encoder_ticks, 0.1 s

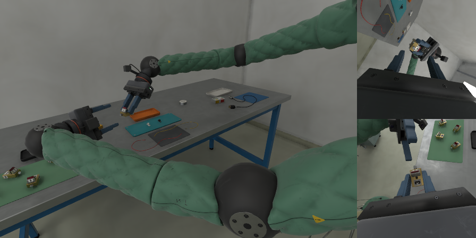R joints 57 59 -61 97 -81 48 -36, 866 -312 199, 39 65 -65, 86 -50 1, 29. L joints 54 -13 -15 42 91 -98 -152, 903 -238 206, -46 -89 -8, 30 -23 93, 60. Torso joints 794. Camera 619 332 463, 7 -90 -43, -100 -5 -5
2695,2718,1353,3153,1126,2594,1637,29,2657,1904,1880,2531,3084,928,313,60,794

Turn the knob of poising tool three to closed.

2712,2706,1330,3158,1032,2557,1776,0,2710,1922,1892,2473,3089,903,305,60,794
